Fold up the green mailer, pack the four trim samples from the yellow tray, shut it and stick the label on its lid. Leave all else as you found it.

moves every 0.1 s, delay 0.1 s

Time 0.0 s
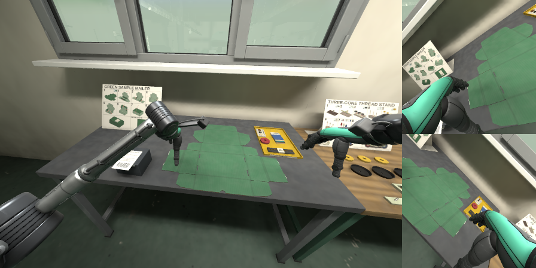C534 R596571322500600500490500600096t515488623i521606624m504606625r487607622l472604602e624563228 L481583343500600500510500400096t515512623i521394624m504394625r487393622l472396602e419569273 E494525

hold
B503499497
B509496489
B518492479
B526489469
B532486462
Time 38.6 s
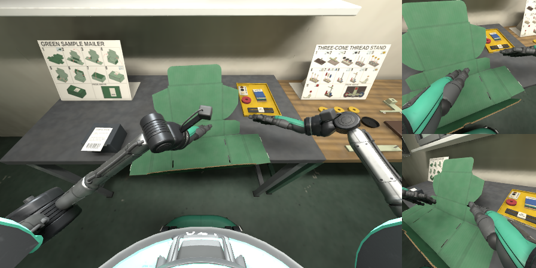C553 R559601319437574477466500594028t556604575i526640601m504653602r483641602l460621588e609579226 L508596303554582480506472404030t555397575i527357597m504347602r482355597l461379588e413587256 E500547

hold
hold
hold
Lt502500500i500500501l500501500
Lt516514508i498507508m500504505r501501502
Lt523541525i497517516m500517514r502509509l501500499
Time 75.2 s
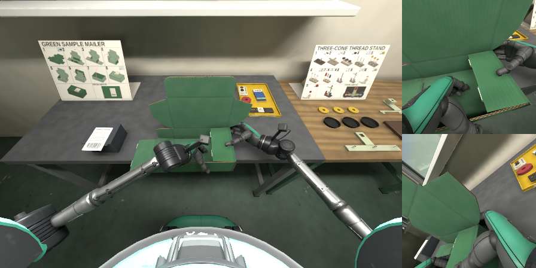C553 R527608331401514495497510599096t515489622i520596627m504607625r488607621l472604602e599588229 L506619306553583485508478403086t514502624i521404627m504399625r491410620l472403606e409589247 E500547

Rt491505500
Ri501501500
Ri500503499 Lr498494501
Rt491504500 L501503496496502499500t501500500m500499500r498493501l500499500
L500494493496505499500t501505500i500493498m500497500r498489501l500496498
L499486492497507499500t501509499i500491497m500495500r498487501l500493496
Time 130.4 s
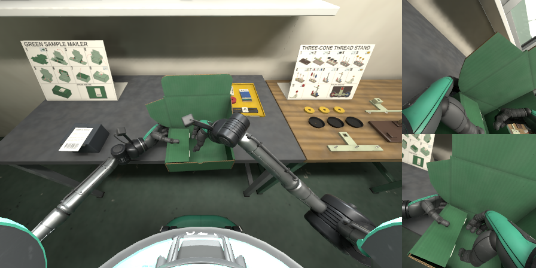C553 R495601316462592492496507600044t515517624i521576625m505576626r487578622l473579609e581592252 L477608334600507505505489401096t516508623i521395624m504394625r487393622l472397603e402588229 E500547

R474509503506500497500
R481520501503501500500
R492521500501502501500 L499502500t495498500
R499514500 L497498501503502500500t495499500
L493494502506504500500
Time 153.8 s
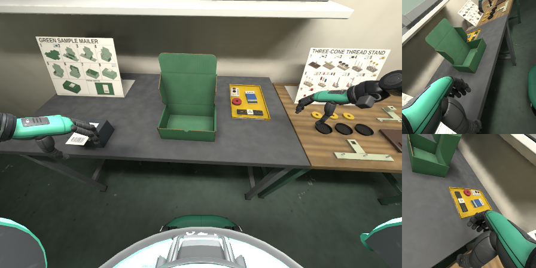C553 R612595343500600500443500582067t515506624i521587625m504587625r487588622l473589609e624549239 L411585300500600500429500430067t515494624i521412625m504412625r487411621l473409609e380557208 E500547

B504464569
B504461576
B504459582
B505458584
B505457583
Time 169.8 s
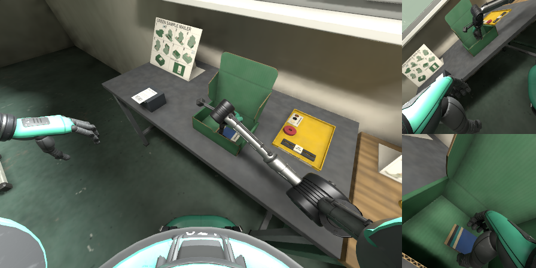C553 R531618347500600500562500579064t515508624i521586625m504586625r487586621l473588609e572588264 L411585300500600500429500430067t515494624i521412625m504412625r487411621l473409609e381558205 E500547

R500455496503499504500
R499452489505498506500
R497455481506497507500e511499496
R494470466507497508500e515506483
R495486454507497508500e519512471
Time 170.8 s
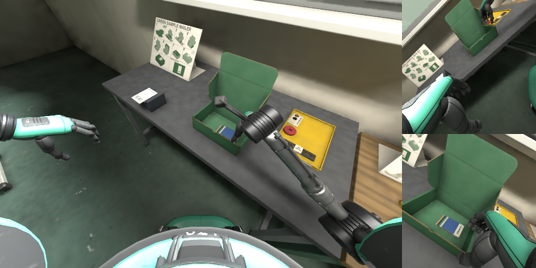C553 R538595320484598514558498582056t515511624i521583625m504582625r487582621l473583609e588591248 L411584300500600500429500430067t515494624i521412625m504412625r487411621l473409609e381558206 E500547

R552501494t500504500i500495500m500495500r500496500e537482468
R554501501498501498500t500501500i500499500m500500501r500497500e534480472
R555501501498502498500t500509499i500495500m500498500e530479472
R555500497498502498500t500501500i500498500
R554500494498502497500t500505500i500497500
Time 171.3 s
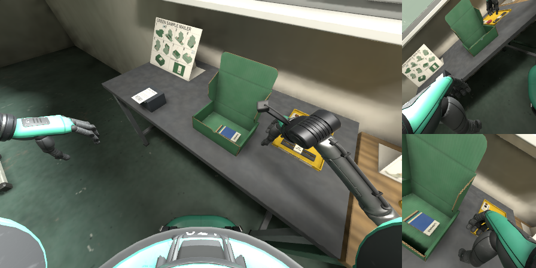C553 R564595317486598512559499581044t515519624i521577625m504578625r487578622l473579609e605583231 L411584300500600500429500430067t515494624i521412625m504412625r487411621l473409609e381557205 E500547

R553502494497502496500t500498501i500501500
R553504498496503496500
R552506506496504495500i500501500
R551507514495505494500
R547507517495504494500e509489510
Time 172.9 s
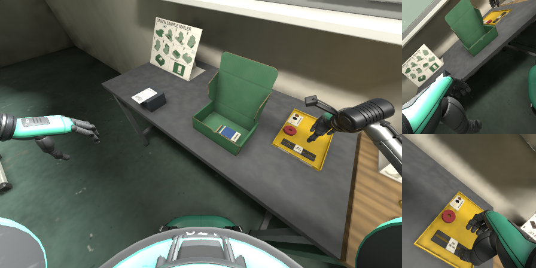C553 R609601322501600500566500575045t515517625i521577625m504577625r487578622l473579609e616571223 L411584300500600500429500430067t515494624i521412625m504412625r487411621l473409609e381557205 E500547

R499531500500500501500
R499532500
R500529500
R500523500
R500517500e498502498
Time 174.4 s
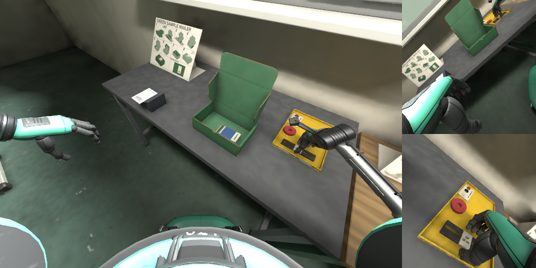C553 R608622322500600500566500575045t515517625i521577625m504577625r487578622l473579609e612576220 L411585300500600500429500430067t515494624i521412625m504412625r487411621l473409609e381558206 E500547

R500506500
R500506500
R500506500
R500506500
R500500500
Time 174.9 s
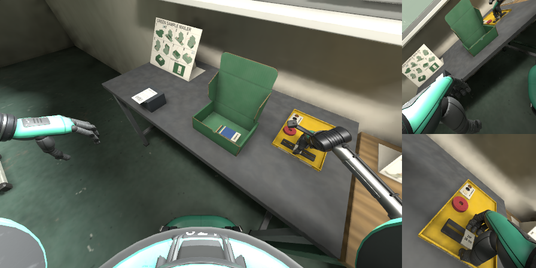C553 R608624322500600500566500575045t515517625i521576625m504577625r487578622l473579609e611577220 L411585300500600500429500430067t515494624i521412625m504412625r487411621l473409609e381558206 E500547

hold
hold
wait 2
Rt500500499
hold
hold
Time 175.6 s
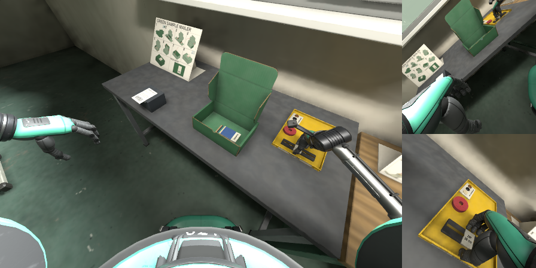C553 R608624322500600500566500575045t515517624i521577625m504577625r487578622l473579609e611577220 L411585300500600500429500430067t515494624i521412625m504412625r487411621l473409609e381558206 E500547

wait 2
R500500499500501500500t500504500i500496500m500496500r500496500l500495500
R500499499i500495500m500490500r500495500
R500495500i500495500m500495500r500495500l500495500
R500491500t500503500i500495500m500495500r500495500l500495500
R500492501i500495500m500497500r500495500l500495500
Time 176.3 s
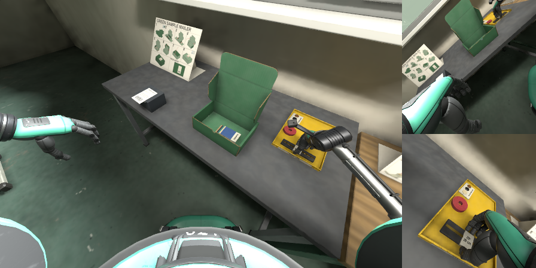C553 R608623322500600500567500574036t515521624i521572625m504570625r487572622l473574609e611577219 L411585300500600500429500430067t515494624i521412625m504412625r487411621l473409609e381558206 E500547

R500496500t500503500
Rt501512498i500495499m500498499r500495500l500496500
Rt502526493i500489497m500495498
Rt503532489i499485495m501493497
R500494500t502526492i499486496r501495499
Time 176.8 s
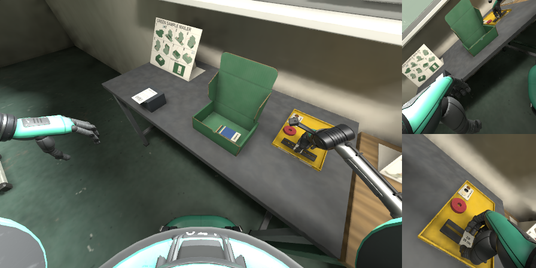C553 R608622322500600500567500574029t516525624i521569625m504569625r487567622l473568609e611577220 L411585300500600500429500430067t515494624i521412625m504412625r487411621l473409609e381558206 E500547

R500483500t501519494i499488497m500493498r501498499l500502500
R494471498501499501500t497480507i501510503m499504502r500503500
R483465494502498502500i501510503
R484475494
Rt500493502m500502501
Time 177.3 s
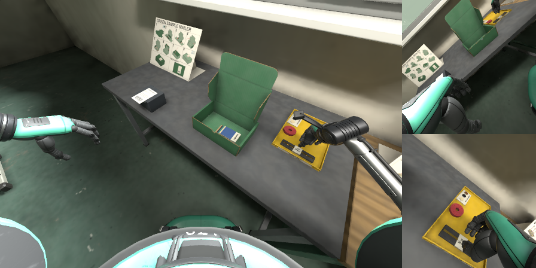C553 R604611321498600502566500575021t515530623i521566625m504566625r488567621l473569609e612575219 L411585300500600500429500430067t515494624i521412625m504412625r487411621l473409609e381558205 E500547

hold
hold
R503504501501502500500t500497500i500503500m500503500r500504500l500504500
R506508502502503500500t500492500i500508500m500508500r500508500l500508500
R508511503503504500500
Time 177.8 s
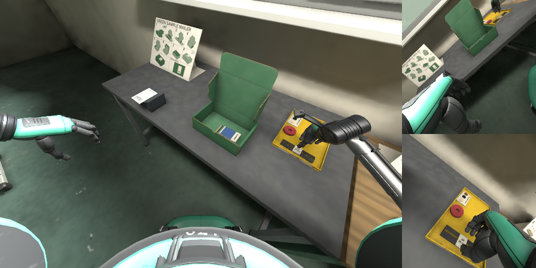C553 R604611321498600503567499574029t515525625i521569625m504569625r487570621l473572609e612575219 L411585300500600500429500430067t515494624i521412625m504412625r487411621l473409609e381558205 E500547

R508511503502504500500
R505512502502503501500
R502514501
R501515500
R500514500
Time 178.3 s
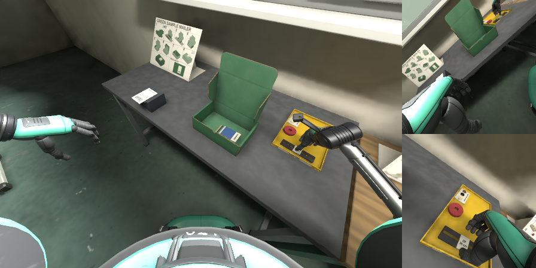C553 R607617322497600506570498571042t515518625i521575625m504575625r487575621l473577609e610578218 L411585300500600500429500430067t515494624i521412625m504412625r487411621l473409609e381558206 E500547

R500510500
hold
hold
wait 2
R500502499
R500504500
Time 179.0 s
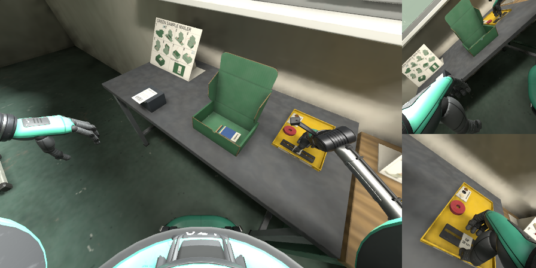C553 R607620322498600506570498571042t515518625i521575625m504575625r487575621l473577609e609578217 L411585300500600500429500430067t515494624i521412625m504412625r487411621l473409609e381558206 E500547

R500506500
R500506500
R500506500
R500506500
R500506500
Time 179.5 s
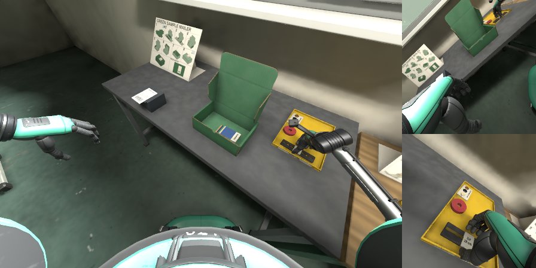C553 R607623322498600506570498571041t515519624i521575625m504575625r487575621l473577609e609579217 L411585300500600500429500430067t515494624i521412625m504412625r487411621l473409609e381558206 E500547

R500507499
R500506499
R500500500
R500500500t500498500
hold
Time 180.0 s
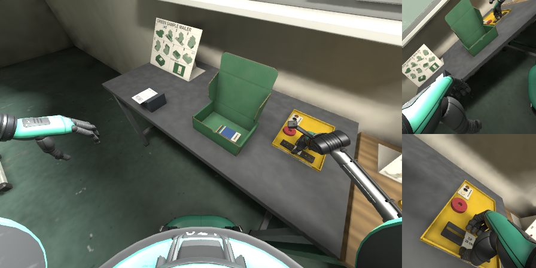C553 R607624322497600506570498571040t515520624i521575625m504575625r487575621l473577609e608580217 L411585300500600500429500430067t515494624i521412625m504412625r487411621l473409609e381558206 E500547

Rt500498500
hold
hold
hold
hold
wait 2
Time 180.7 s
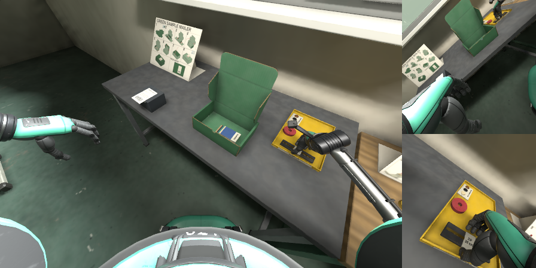C553 R607624322498600506570498571042t515518624i521575625m504575625r487575621l473577609e608580217 L411585300500600500429500430067t515494624i521412625m504412625r487411621l473409609e381558206 E500547

Rt500502500i500497500m500497500r500497500l500497500
Rt500505500i500495500m500495500r500495500l500495500
Ri500495500m500495500r500495500
R500501500t500505500i500495500m500495500r500495500l500495500
Rt500501500i500499500m500499500r500495500l500495500
Rt500509498i500496499m500498499r500495500
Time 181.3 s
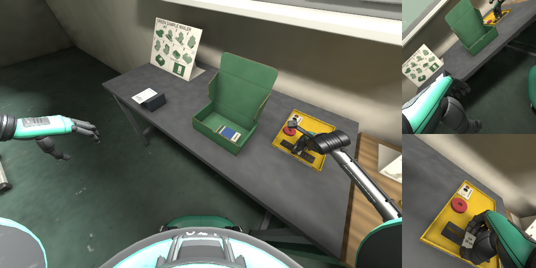C553 R607624322498600506570498571034t515521625i521570626m504570626r487569622l473571609e608580217 L411585300500600500429500430067t515494624i521412625m504412625r487411621l473409609e381558206 E500547

Rt501518496i500493498m501497499r500498500
Rt502524493i499490497m501495498r500497499
R500500500t501522494r500496499
R500497500t501521494i499488497m500493498l500498500
R500493500i500487497
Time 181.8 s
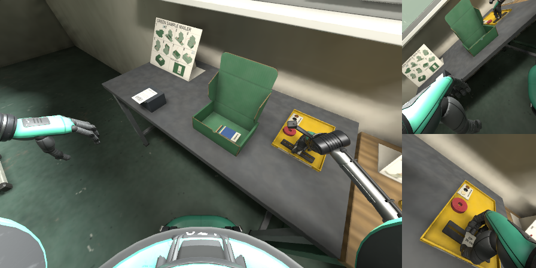C553 R607624322498600506570498571029t516526624i521569625m504569625r487568622l473568609e608580217 L411585300500600500429500430067t515494624i521412625m504412625r487411621l473409609e381558206 E500547

R500489500r501496499
R500488500
R500492500
hold
R500499500t500519495i500489498m500495499
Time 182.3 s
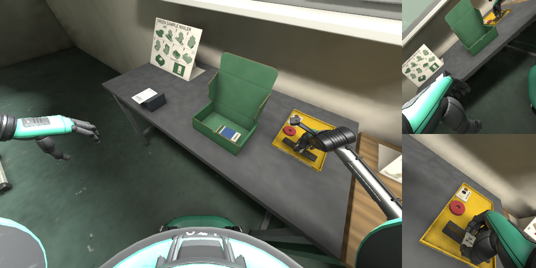C553 R607620322498600506570498571028t516525624i521568625m504568625r488567622l473566609e609579217 L411585300500600500429500430067t515494624i521412625m504412625r487411621l473409609e381558206 E500547

hold
hold
R500489500t499516496i499490497r500497499
R497477499t499514496i499491497m500496498
R487467495501498501500t499513497i499492498r500498499
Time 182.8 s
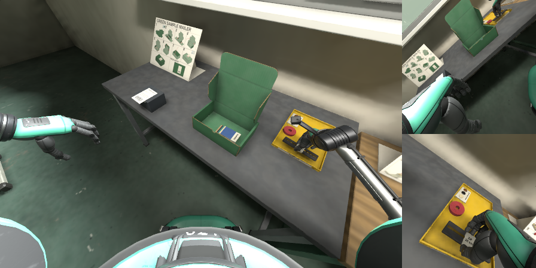C553 R607618322498600506570498571028t516525624i521568625m504568625r488567622l473566609e609579217 L411585300500600500429500430067t515494624i521412625m504412625r487411621l473409609e381558206 E500547

R474466491502496502500i500493498m500497499
R462468487502495503500t499516496i500492498e501498497
R456472485503494504500t499517496i500491498e499500498
R453475486503493505500m501496499e498502500
R451478488503494505500e496506506
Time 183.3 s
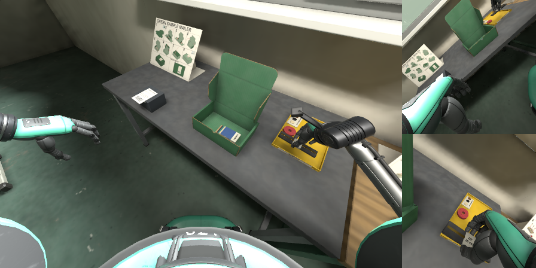C553 R591602317493599510565497576029t515525624i521568625m504569625r487568621l473566609e610577217 L411585300500600500429500430067t515494624i521412625m504412625r487411621l473409609e381557206 E500547

R449483496502495504500e494508520
R446491503501496503500t500515496i500491498e491512531
R445495507501497503500e485515537
R444497506501498502500
R444498503501498502500
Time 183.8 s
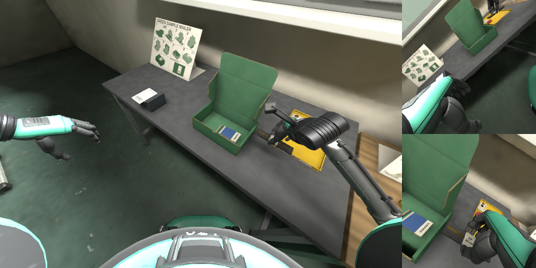C553 R564596317487598513560498580029t515525624i521568625m504569625r487568621l473566609e606582227 L411585300500600500429500430067t515494624i521412625m504412625r487411621l473409609e381558205 E500547

R445498502501498502500
R448499511
R452499523t500514497i499492498r500498500
R457499535
R464499542
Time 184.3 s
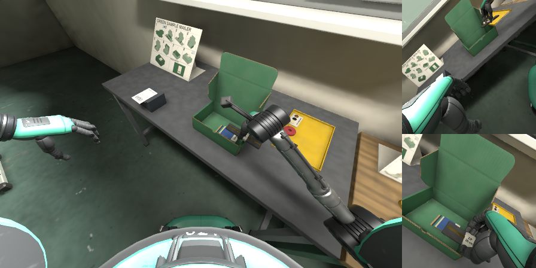C553 R538595323485598513558498581029t515525624i521568625m504569625r487568622l473566609e590591246 L411585300500600500429500430067t515494624i521412625m504412625r487411621l473409609e381558206 E500547

R476501548498500498500e470492541
R489506550496501496500e477487538
R499521542495502494500
R505537529494503494500
R506545514495503495500
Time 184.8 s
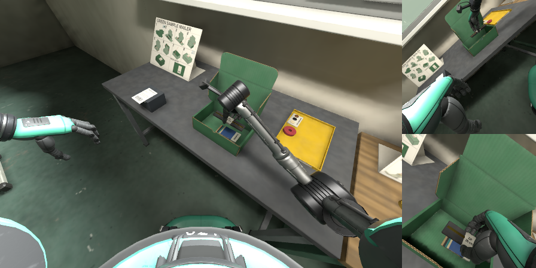C553 R530601345492599507559499581029t515524624i521568625m504569625r487568622l473566609e575587265 L411585300500600500429500430067t515494624i521412625m504412625r487411621l473409609e381558205 E500547

R505544505497502496500
R504537499499501498500
R504527498
R503514499
R502506500
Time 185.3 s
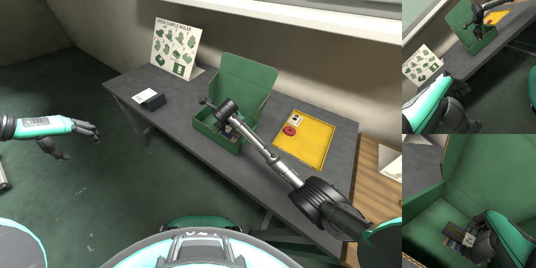C553 R532619347496600503561500579029t515524624i521568625m504569625r487568622l473566609e573590262 L411585300500600500429500430067t515494624i521412625m504412625r487411621l473409609e381558205 E500547

Rm499496499r501497499
hold
hold
R500501499t500514497i500493498
R500503499
R500505500t500513497
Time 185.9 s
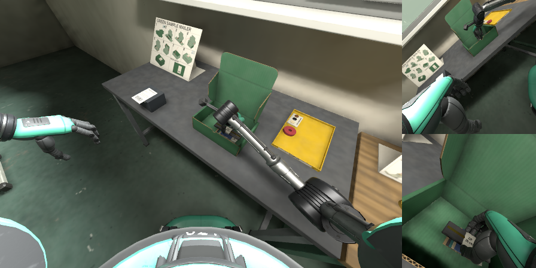C553 R532620347496600503561500579029t515524624i521568625m503569625r488568621l473566609e574590262 L411585300500600500429500430067t515494624i521412625m504412625r487411621l473409609e381558206 E500547

R500506500
R500506500
R500506500t500515496i500492498
R500500500
Rt500516496
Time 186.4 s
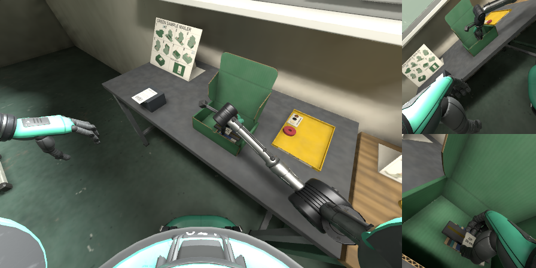C553 R532621347496600504561499579029t515524624i521568625m503568625r488567621l473566609e573590261 L411585300500600500429500430067t515494624i521412625m504412625r487411621l473409609e381558206 E500547

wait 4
Rt500514497i500493499r500498500
Rt500506499i500497500m500498500r500499500
Rt500499500i500500499m500501500r500500499
R500500500t500499500i500501500r500501500l500501500
Rt500499500i500502500m500502500r500502500l500502500
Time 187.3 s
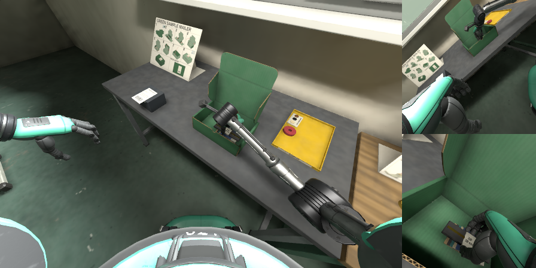C553 R532621347496600503561500579033t515522624i521569625m503569625r488568621l473567609e573590261 L411585300500600500429500430067t515494624i521412625m504412625r487411621l473409609e381558206 E500547

Rt500499500i500502500m500503500r500503500l500503500
Rt500497500i500504500m500505500r500504500l500505500
Rt500496500i500505500m500507500r500506500l500510500
Rm501507500r500505500
Rt500499500
Rm501503500
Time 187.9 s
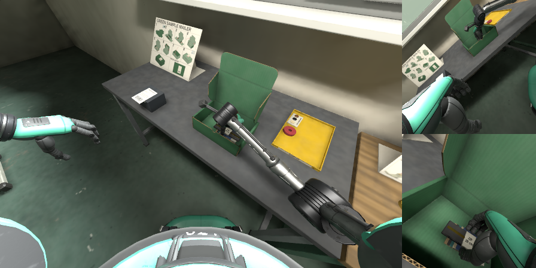C553 R532621347496600503561500579043t515518625i521575625m503576625r488575621l473577609e573590261 L411585300500600500429500430067t515494624i521412625m504412625r487411621l473409609e381558206 E500547

R500495500m501500500l499501500
R500488500m500498500
R500487500
hold
hold
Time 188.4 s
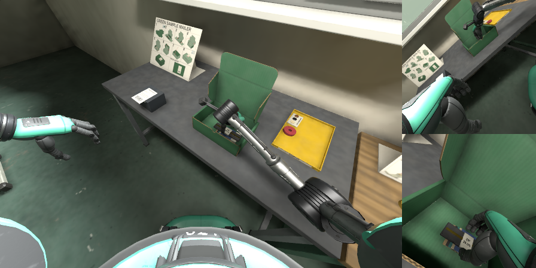C553 R532618347496600503561500579043t515518624i521575625m504577625r488576621l472579609e573590262 L411585300500600500429500430067t515494624i521412625m504412625r487411621l473409609e381558205 E500547

hold
R500489500
R500476500
R499461499502499502500
R498455496504498504500
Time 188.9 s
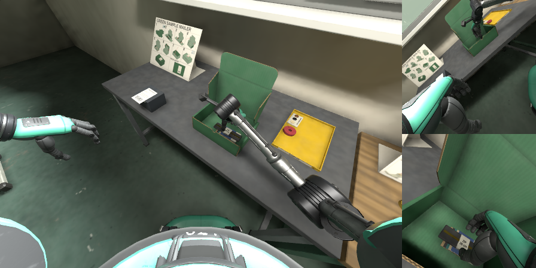C553 R532612347496600503561500579043t515518624i521576625m504576625r488576621l472579609e573589263 L411585300500600500429500430067t515494624i521412625m504412625r487411621l473409609e381558205 E500547

R495457484505498506500
R492466470506498506500e510503490
R495480457505498506500
R502492450504498505500t500497500i500503500m500502500r500503500l500503500
R516500450t500491500i500509500m500508500r500509500l501505500
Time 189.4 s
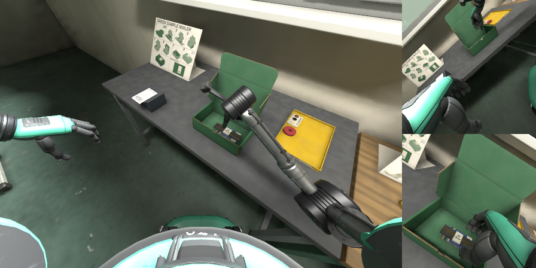C553 R529595334486598513558498581043t515518624i521576625m504576625r488576621l472579609e577590260 L411585300500600500429500430067t515494624i521412625m504412625r487411621l473409609e381558206 E500547

R529501455t500487500i500512500m500512500r500513500l501509500
R540501466t500490500
R547501477i500505500l500504500e542490461
R552502489499500499500
R554501498498501498500l500502500
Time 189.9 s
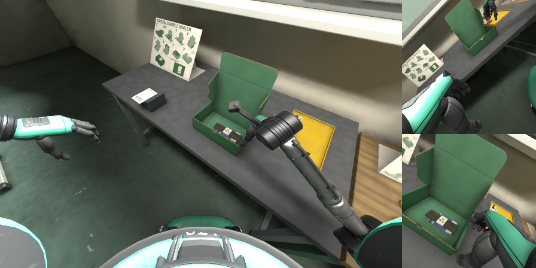C553 R546595317484598514558498581068t515505625i521588625m504588625r488589621l473589609e593590241 L411585300500600500429500430067t515494624i521412625m504412625r487411621l473409609e381558206 E500547

R555501501498501498500l499502499
R555500499498502498500
R554500495498502498500
R553500495498502497500
R549503507497502496500
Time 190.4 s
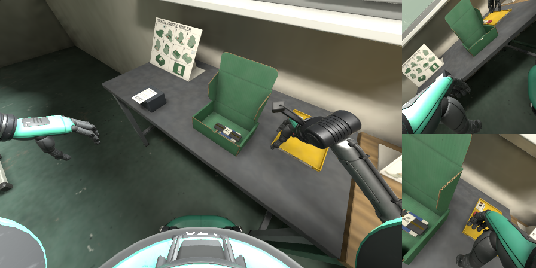C553 R573596315487599511560499580069t515505625i521588625m504588625r488589621l473587610e607582225 L411585300500600500429500430067t515494624i521412625m504412625r487411621l473409609e381558205 E500547

R544504523497503496500e510489510
R539505537496504496500
R536505542496504496500
R535505544497504495500
R534505543497503495500
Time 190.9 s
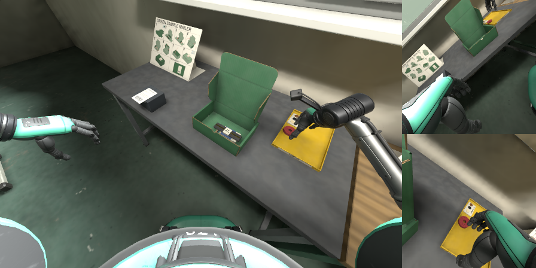C553 R595598329493600504564501577069t515505625i521588625m504588625r488589621l473587610e611577229 L411585300500600500429500430067t515494624i521412625m504412625r487411621l473409609e381558205 E500547

R531504540498503496500
R527504535498503497500
R521503528499502497500
R515502521499501497500
R508501511
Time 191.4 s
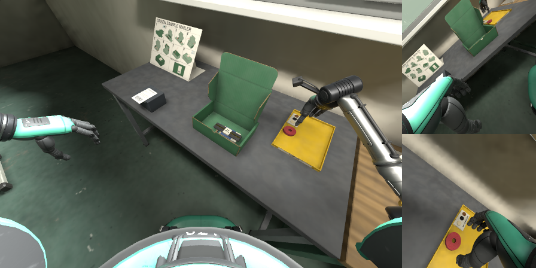C553 R610600347500600500567501574069t515505625i521588625m504588625r488589621l473587610e609574247 L411585300500600500429500430067t515494624i521412625m504412625r487411621l473409609e381558205 E500547

hold
hold
R499500500
hold
R499504500t500502500i500498500m500499500r500499500l499503499
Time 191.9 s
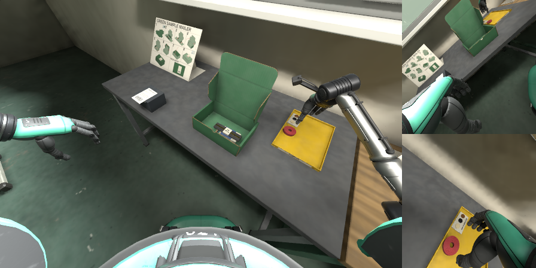C553 R610600348500600500567500574069t515505625i521588625m504588625r488589621l473587610e609574248 L411585300500600500429500430067t515494624i521412625m504412625r487411621l473409609e381558206 E500547

R499512499t500507500i500496500m500498500
R498522499t500502500i500499500m500499500
R498529499t500499500i500501500
R497532499500501501500l500503499
R498530499
